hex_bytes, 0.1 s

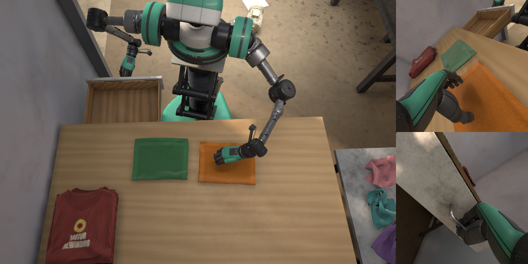R -431 1474 1000, -35 84 -42, 1 -44 -90, 0, tips 15 39 123, 21 50 125, 4 53 124, -13 57 122, -28 49 110. L 143 1284 429, -1 100 0, 100 1 -8, 77, tips 15 -1 124, 21 -93 125, 4 -93 125, -13 -94 122, -28 -95 107. Base. Camera 2176, 0 92 40, 100 0 0

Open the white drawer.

7FB7E180080F7FD7F1FFF800800800800800800800800800800800800800800800800800800800800800318800800800800800800800800800800800800800800800800800800
